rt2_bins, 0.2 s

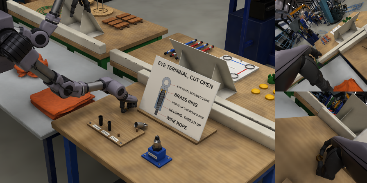R 644 -222 -3, 0 0 -100, 98 17 0, 7, tips 15 29 108, 22 59 109, 5 44 67, -11 40 59, -27 38 54. L 622 128 487, 0 0 -100, -100 0 0, 96, tips 15 12 123, 26 -105 124, 5 -106 125, -16 -106 122, -40 -102 103. Base. Camera -727 -1754 1338, 59 63 -51, 73 -69 0

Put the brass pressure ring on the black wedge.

0 128 128 128 128 128 128 255 128 128 128 128 128 128 128 128 127 128 129 127 128 128 127 128 128 128 128 128 128 0 128 128 128 128 128 128 128 128 128 128 128 128 128 128 128 128 128 128
